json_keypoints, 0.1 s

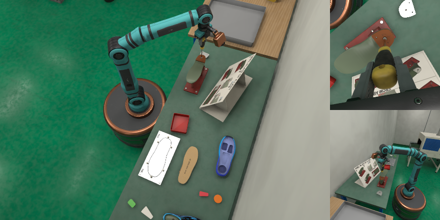R 538 254 322, 1 -1 -100, 47 88 0, 31. Base. Camera 750 -811 1588, -21 38 -90, 95 31 -9
{"arm": {"points": [536.9, 255.0, 441.9, 526.2, 231.2, 322.0, 550.4, 276.3, 321.8]}, "base": [0.0, 0.0, 0.000]}

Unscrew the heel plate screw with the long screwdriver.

{"arm": {"points": [536.4, 255.3, 439.7, 540.6, 234.7, 319.7, 537.5, 276.1, 319.7]}}
